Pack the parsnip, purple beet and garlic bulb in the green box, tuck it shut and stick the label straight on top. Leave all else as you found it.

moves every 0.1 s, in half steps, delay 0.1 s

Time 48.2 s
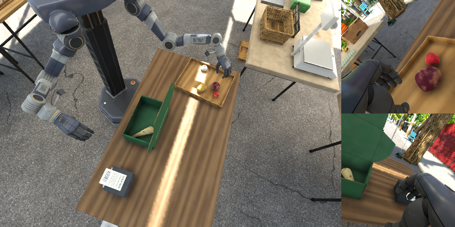C563 R409703327539592497576466445063t515508625i521586626m504585625r488586622l473588609e339706400 L602729445508599491437512576040t515481624i521426625m504425626r487424622l472423609e512703489

L491502489500494500500t500504500
L491504485500494500500t500505500i500495500m500495500r500496500l500496500
L491502485500494500500t500503500i500496500m500497500
L491502485500492500500t500505500i500495500m500495500r500495500l501498500
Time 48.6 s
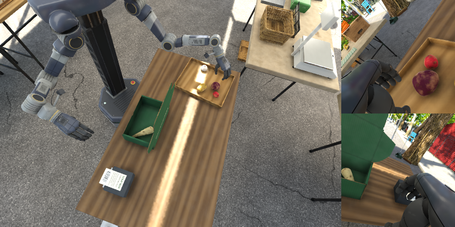C563 R409703327539592497576466445063t515508625i521586626m504585625r488586622l473588609e339706400 L600729442508599491434512574052t515487624i521420625m504420626r487419622l472417609e511705488

L490502483500492500500m500497500l500497500
L490502483500494500500t500506500i500495500m500495500r500494500l500494500
L491504485500494500500t500503500i500497500m500497500r500497500l500496500
L491504485500494500500t500506500i500494500m500494500r500495499l501498500
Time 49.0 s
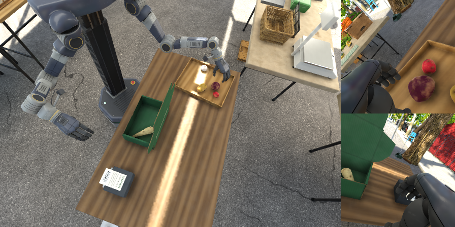C563 R409703327539592497576466445063t515508625i521586626m504585625r488586622l473588609e339706400 L598730438509599492430512570062t515492624i521415625m504415626r487414622l472412609e508706486

L491502485500494500500t500503500i500497500m500497500r500497499l500498499
L491502485500492500500t500506500i500494500m500494500r500494500l500495498
L491502485500492500500t500503500i500497500m500497500r500497500
L491502485499494498500t500506500i500494500m500494500r500494500l499493497
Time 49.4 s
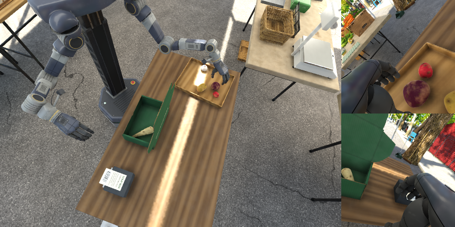C563 R409703327539592497576466445063t515508625i521586626m504585625r488586622l473588609e339706400 L597731434509599492426512566073t515497624i521409625m504409626r487409621l473410609e506707484

L491504485500494500500t500504500i500497500m500497500r500497500
L491508485500494500500t501504500i500497500m500496500r500496500l499495498
L493514488500494500500t501500500i499500500m500499500r501500500l499496499
L493528493l500497499
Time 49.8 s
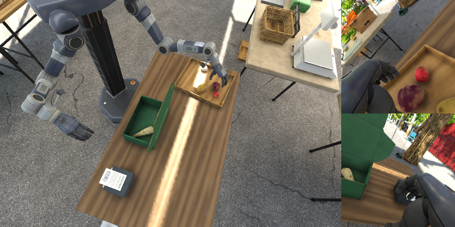C563 R409703327539592497576466445063t515508625i521586626m504585625r488586622l473588609e339706400 L595732430510599493423512562084t515503624i521404625m504404626r487403622l473406607e504709483

L496540498t500498500i500502500m500502500r500502500l500501500
L498544501t500495501i500503501m500501500
L499540503t500499500i501501500m500502500
L499528503
